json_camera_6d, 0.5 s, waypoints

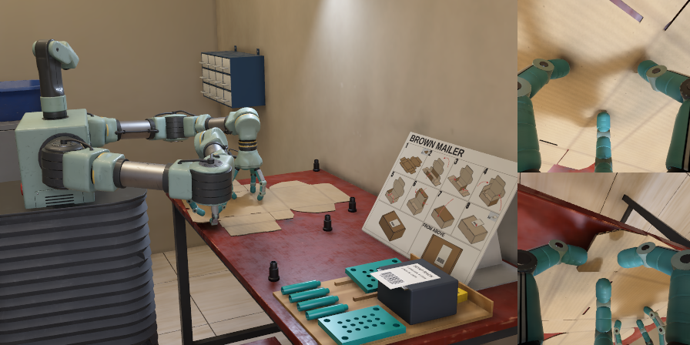R -139 127 1738, -5 86 51, -27 -51 82, 35, tips 0 -28 135, 21 12 133, -21 12 133. L -31 69 1983, 3 97 25, 24 -25 94, 81, tips 0 49 146, 43 -24 147, -41 -24 146. Base. Camera 604, -3 -96 -26
{"right": {"position": [-0.139, 0.127, 1.738], "rotation": [-0.961, 0.101, -0.258, -0.273, -0.506, 0.818], "gripper": 0.035, "thumb": [0.000, -0.028, 0.135], "index": [0.021, 0.012, 0.133], "middle": [-0.021, 0.012, 0.133]}, "left": {"position": [-0.031, 0.069, 1.983], "rotation": [-0.971, -0.036, 0.238, 0.239, -0.250, 0.938], "gripper": 0.081, "thumb": [0.000, 0.049, 0.146], "index": [0.043, -0.024, 0.147], "middle": [-0.041, -0.024, 0.146]}, "base": [0.000, 0.000, 0.000]}

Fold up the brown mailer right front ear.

{"right": {"position": [-0.143, 0.099, 1.742], "rotation": [-0.961, 0.101, -0.258, -0.269, -0.559, 0.784], "gripper": 0.029, "thumb": [0.000, -0.020, 0.132], "index": [0.021, 0.012, 0.133], "middle": [-0.021, 0.012, 0.133]}, "left": {"position": [-0.032, 0.085, 1.988], "rotation": [-0.970, -0.037, 0.239, 0.240, -0.262, 0.935], "gripper": 0.083, "thumb": [0.000, 0.048, 0.147], "index": [0.040, -0.026, 0.148], "middle": [-0.046, -0.026, 0.148]}, "base": [0.000, 0.000, 0.000]}
